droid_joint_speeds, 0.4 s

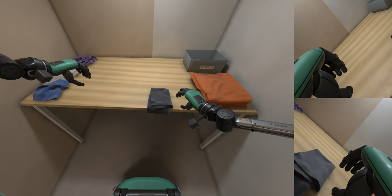R joints 100 77 -124 131 -22 -37 105, 492 -180 109, 54 19 -82, 77 28 57, 45, tips 15 17 124, 21 77 126, 4 77 125, -12 77 122, -28 78 109. L joints 38 89 -29 119 82 -35 9, 521 294 225, 32 -14 -94, -85 40 -35, 31, tips 15 -24 124, 21 -69 125, 4 -69 125, -13 -70 122, -28 -72 109. Torso joints 246. Base. Head 0 39. Camera 138 0 499, 69 0 -72, 0 -100 0

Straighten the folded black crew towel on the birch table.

[-0.04, 0.04, -0.01, 0.02, -0.11, 0.02, 0.03, 0.53, 0.000, 0.000, 0.000, 0.000, 0.000, 0.000, 0.000, 0.000, 0.000, 0.000, 0.000, 0.000, 0.000, 0.000, 0.000, 0.00, 0.00, 0.00, 0.00, 0.00, 0.00, 0.00, 0.68, 0.000, 0.000, 0.000, 0.000, 0.000, 0.000, 0.000, 0.000, 0.000, 0.000, 0.000, 0.000, 0.000, 0.000, 0.000, 0.000, 0.000, 0.000, 0.000, 0.00, 0.00]
